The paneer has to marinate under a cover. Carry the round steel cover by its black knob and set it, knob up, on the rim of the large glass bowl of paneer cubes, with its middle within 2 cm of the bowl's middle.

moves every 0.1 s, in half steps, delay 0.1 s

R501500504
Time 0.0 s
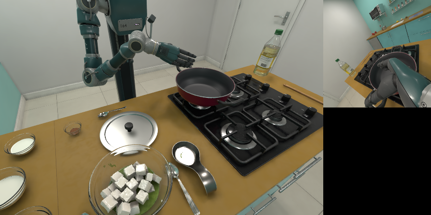C540 R528575436568539562567502426096t515488623i521606624m504606625r487607622l472604602e416610438

Rm500498500
Ri498500500m500481499r500489501l500498501
Ri496500500m500456485r500458494l502476507
Ri495500500m502445462r502437467l506446496
Rm502458456r503449447l507439468
Ri498500500m502482469r502476456l505461455
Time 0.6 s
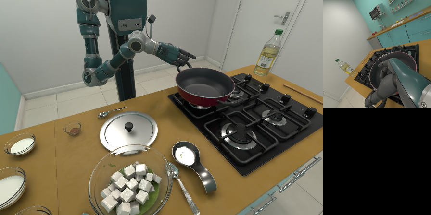C540 R529576436568539562567502426076t515488623i517605624m505553600r488551603l476563606e416610438

Rr501496479l501489465
Rm500499494l500501483
Rt500501500m500500495r500500498
R497498497501504502500r500501496l501500497
R491496486499510504500t500502501i500498501
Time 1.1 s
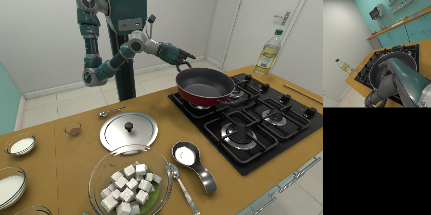C540 R529576436568539562567502426071t515489623i516605624m506544575r490539569l478539561e416610438

R483494474500518506500r500500498
R476490464501524508500t500503501i499500500r500500499
R467490456502528512500t500504501i500498501
R460490450502532514500t500502501i500497501
R457492447503536516500t500506501i500496501l500500499e498498494
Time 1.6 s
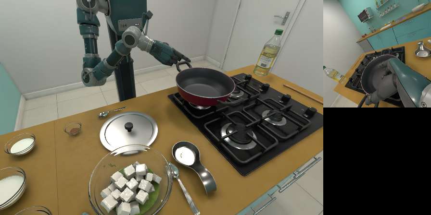C540 R523574426575544549551507415066t515492624i515603625m506544574r490540566l479539560e415610437

R454494448501538516500t500517502i500486503m500500497r500500497l500500498e503498495
R453496452501538516500t500502500i500497500m501500500r500500499l500500499e502496493
R453498452501538516500t500509501i500488502m500500499r500500499l500500499e498494488
R451500453503538516500t500491498i500504499m500500502r500500502l500500501e498492486
R449502454503536516500t500499500i500499500m500500501r500500501e493488477
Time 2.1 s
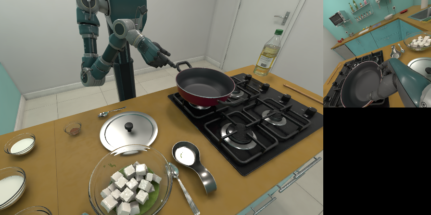C540 R511573411581554524519514403051t515502626i515591627m506544573r490540565l479539558e415609436

R449504454501536516500t500508500i500491500m500500499r500501499l500500499e477478461
R450506455501536516500t500498499i500502499m500500501r500501500l500500501e454456435
R450508457503538516500t500498499i500502499m500500501r500500501e436438420
R448510456502538514500t500497498i500504498m500500501e437432422
R448514458501536515500t500501499i500499499e448432437
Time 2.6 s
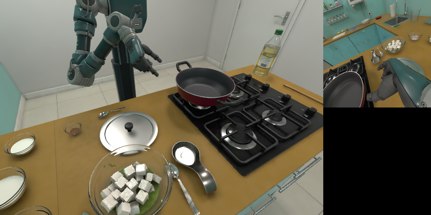C540 R497576398577564499485517403054t515500625i515593626m506544575r490540566l478539560e406601424

R449518460501536516500t500503500i500497500e456440449
R451520459503538516500t500503500e465442457
R452524461503538516500t500512500i500488500m500500498r500500498l501500498e471448463
R453528460503536516500t500502500i500498500m500500499r500500499l501500500e476454470
R454532462503536516500t500502500i500499500e482460476
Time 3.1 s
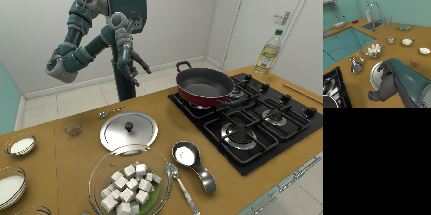C540 R483581386563574477452514414041t515508625i515584626m506544574r490540566l479539559e396586411

R458538463503536516500t500511499i500490499m500500499r500500499l500500499e487464479
R464544468503536516500t500502500i500497500m500500501r500500501l499500500e490446470
R471550469503536516500t500503500i500498500l500500501e493416454
R473554469503538516500t500499500i500502500l500500501e504400448
R477558469503538516500e521412455
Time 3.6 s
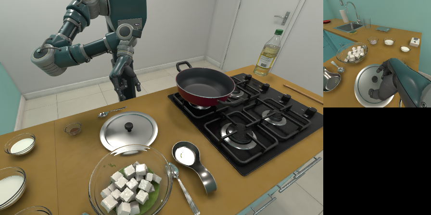C540 R473593376543582461425507434036t515512624i515581626m506544574r490540566l478539560e392572403

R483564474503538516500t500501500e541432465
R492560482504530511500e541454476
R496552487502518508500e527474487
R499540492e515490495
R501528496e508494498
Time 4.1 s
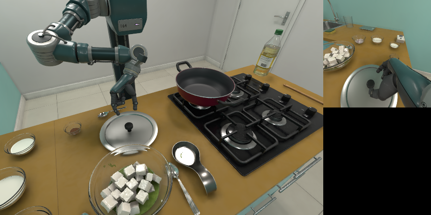C540 R469608369523586454411500455034t515513624i515580625m506544574r490540566l478539560e400557395

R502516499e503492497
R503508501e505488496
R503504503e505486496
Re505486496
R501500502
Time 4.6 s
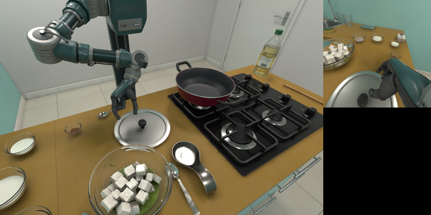C540 R469612368523586455411500455034t515513624i515580625m506544574r490540566l478539560e402554394

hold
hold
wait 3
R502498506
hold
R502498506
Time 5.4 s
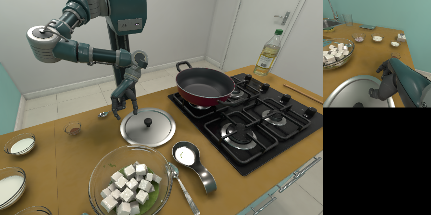C540 R469612368523586455411500454034t515513624i515580625m506544574r490540566l478539560e402553393

hold
hold
R503500503
R515500508e520490496
R530500513e537482492
R549498520e560470489
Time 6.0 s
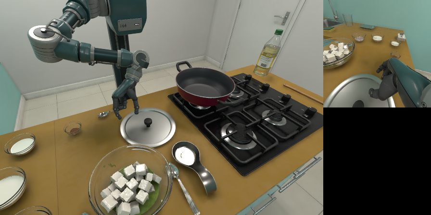C540 R471612369523586455411500455034t515513624i515580625m506544574r490540566l478539560e404553393

R561498524e573468491
R563496526e576466494
R557498526e569472499
R542498520e553482502
R528498514e534486501
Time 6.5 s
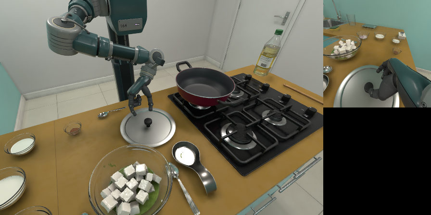C540 R485612375523586454411500455034t515513624i515580625m506544574r490540566l478539560e421545391

R515500508e521488501
R510500505e513486500
R508498504e513482500
Re508482499
hold
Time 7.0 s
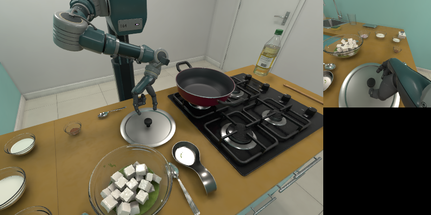C540 R488612376523586454411500455034t515513624i515580625m506544574r490540566l478539560e427542392

hold
hold
R503514495t500501500i500498500
R506530487t500507500i500493500m500500499r500500498l501500499
R508542485t500504500i500496500m500499500r500500499l501500500
R507540489500500500500t500506499i500494499m500500499l500500499
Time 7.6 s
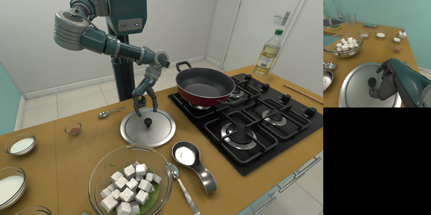C540 R488614374523586454411500455031t515515624i515578625m506544574r490540566l479539560e428542392

R503532495t499500500i500501500m500500501r500500501l500500501
R500522500t500499500
R501510502
hold
hold
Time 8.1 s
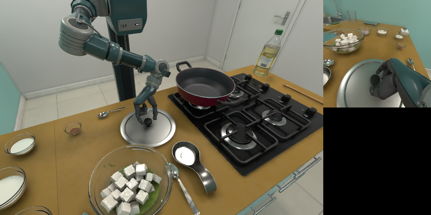C540 R489622372523586455411500455027t515518624i515576625m506544575r490540566l479539560e430546393

Rt500503500i500497500l500500499
Rt500505500i500495500
hold
Rt500504500i500495500
Rt500504500i500495500
Rt500504500i500498500
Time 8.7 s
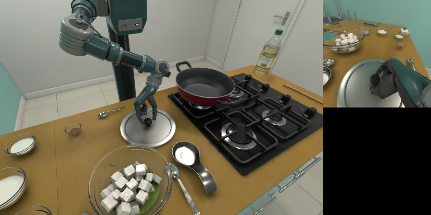C540 R489622372523586455411500455021t515522624i515572625m506544575r490540566l479539559e430546393

R501500502t500504500i500501500
Rt500504500
Rt500502499i500496499m500500499
Rt501508498i501488498m500500497r500500498l500500498
Rt501514496i502483496r500500497l501500497
Rt501516496i502483496m500500497r500500497
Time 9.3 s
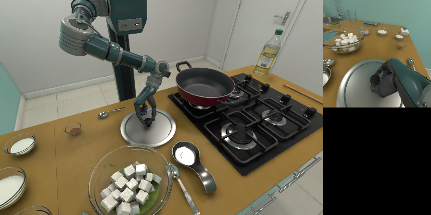C540 R489622372523586455411500455015t515526624i515569625m506544573r490540565l479539558e430546393

Rt501517496m500500497r500500497l501501497
Rm500500497r500500497
Rm500500497r500500497l500500498
Rt501516495i502483495m500500497r500500497l500500498
hold
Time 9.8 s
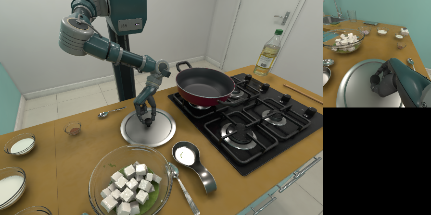C540 R489622372523586455411500455014t515527624i515568625m506544568r490540560l479540554e430546393

R501498504m500500497r500501497l500501498
R501490504
R501478504m500500497l500501498
R501458502m500501498r499501499
R500444500
R499424498
